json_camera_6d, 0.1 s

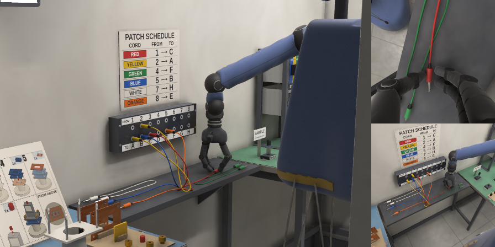R 121 187 2489, 0 98 18, -93 -7 36, 19, tips 0 -28 176, 15 12 178, -15 14 177. Base. Camera 1481, 0 -98 -18
{"arm": {"position": [0.121, 0.187, 2.489], "rotation": [-0.369, 0.165, -0.915, -0.930, -0.067, 0.363], "gripper": 0.019, "thumb": [0.000, -0.028, 0.176], "index": [0.015, 0.012, 0.178], "middle": [-0.015, 0.014, 0.177]}, "base": [0.000, 0.000, 0.000]}

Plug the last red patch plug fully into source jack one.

{"arm": {"position": [0.122, 0.187, 2.489], "rotation": [-0.369, 0.165, -0.915, -0.930, -0.067, 0.363], "gripper": 0.025, "thumb": [0.000, -0.026, 0.177], "index": [0.015, 0.021, 0.178], "middle": [-0.015, 0.020, 0.178]}, "base": [0.000, 0.000, 0.000]}
